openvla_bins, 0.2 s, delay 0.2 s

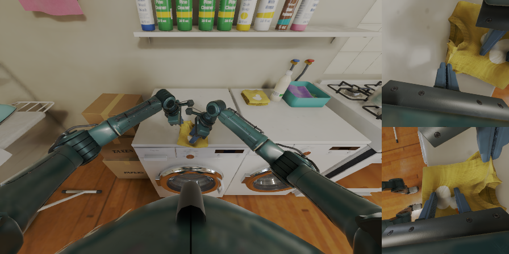R 5 51 636, -45 60 67, 1 -74 67, 38. L -52 -31 676, 22 36 91, -1 93 -37, 2. Base. Head 0 45. Camera 1358, 0 -71 -71

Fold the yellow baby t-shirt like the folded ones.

128 128 128 128 128 128 89 128 127 129 121 128 127 0 128 128 128 128 128
